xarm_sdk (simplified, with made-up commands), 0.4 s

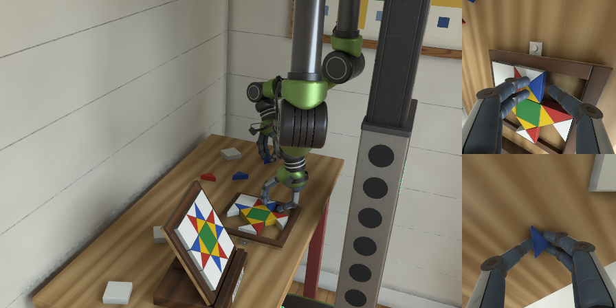R 283 -261 22, 0 0 -100, 81 -58 0, 15, tips 0 -16 145, 12 16 147, -12 16 147. L 165 59 36, 43 -1 -90, -90 1 -43, 29, tips 0 23 145, 12 -23 147, -12 -22 147. Base. Camera -176 1320 846, 32 -84 -45, -93 -37 3
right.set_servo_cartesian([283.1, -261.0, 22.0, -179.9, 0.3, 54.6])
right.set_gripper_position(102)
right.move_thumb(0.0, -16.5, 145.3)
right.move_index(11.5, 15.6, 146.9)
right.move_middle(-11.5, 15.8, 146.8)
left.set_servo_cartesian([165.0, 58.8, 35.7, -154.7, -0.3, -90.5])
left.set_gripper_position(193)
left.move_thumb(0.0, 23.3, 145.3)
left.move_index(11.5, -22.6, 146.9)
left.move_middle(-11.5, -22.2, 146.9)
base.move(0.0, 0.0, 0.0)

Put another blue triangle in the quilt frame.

right.set_servo_cartesian([282.5, -260.8, 33.3, -179.9, 0.3, 54.6])
right.set_gripper_position(1)
right.move_thumb(0.0, -10.3, 143.5)
right.move_index(11.5, 10.8, 145.5)
right.move_middle(-11.5, 9.9, 145.0)
left.set_gripper_position(195)
left.move_thumb(0.0, 22.5, 145.3)
left.move_index(11.5, -22.3, 146.9)
left.move_middle(-11.5, -22.6, 146.8)
